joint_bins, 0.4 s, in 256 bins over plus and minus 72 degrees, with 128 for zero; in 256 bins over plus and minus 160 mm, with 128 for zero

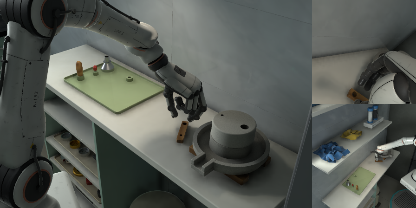R joints -34 15 108 -61 62 82, 587 217 60, 0 1 -100, 79 -61 -1, 32, tips 21 40 176, 34 94 178, 9 93 178, -14 57 94, -30 55 85. Torso joints 452. Camera 92 -652 728, 35 77 -53, 91 -42 0

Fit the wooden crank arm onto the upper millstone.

129 131 129 127 125 133 61 128 128 128 128 128 128 128 128 128 128 128 128 128 128 128 128
